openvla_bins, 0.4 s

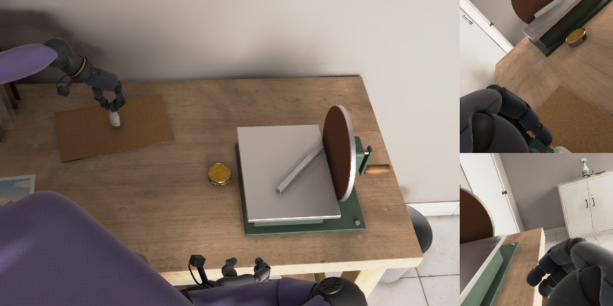R 34 238 1110, 11 -29 95, 99 16 -6, 37, tips 17 14 106, 26 66 107, 7 66 107. L -310 -126 1365, -1 61 79, -99 11 -9, 2, tips 17 -30 106, 26 -48 106, 7 -48 106. Camera 1104, 5 -61 -79

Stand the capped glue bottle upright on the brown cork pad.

128 128 128 128 128 128 114 128 128 128 128 128 128 128 128 128 128 132 133 128 128 128 0 128 128 128 128 128 128 128 128 128
